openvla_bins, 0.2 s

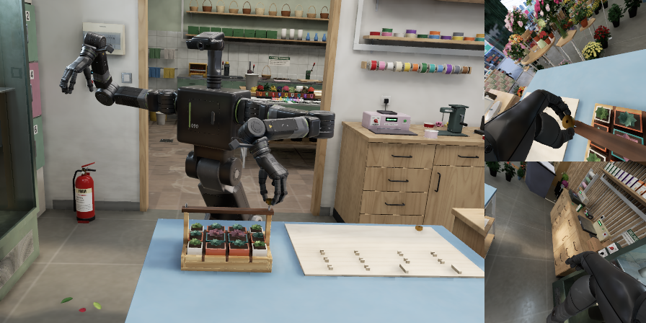R -666 -294 1805, -5 97 25, -47 20 -86, 96, tips 15 -12 123, 21 106 124, 4 106 125, -13 107 122, -28 104 102. L 87 116 1368, -5 96 26, -74 -21 64, 21, tips 15 -30 124, 24 -66 125, 6 -65 125, -10 -43 57, -22 -41 52. Base. Camera 657, 5 -97 -26

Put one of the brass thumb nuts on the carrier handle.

128 128 128 128 128 128 255 128 128 128 128 128 128 128 128 128 128 128 128 128 128 128 127 130 130 126 128 126 15 128 128 128 128 128 128 128 128 128 128 128 128 128 128 128 128 128 128
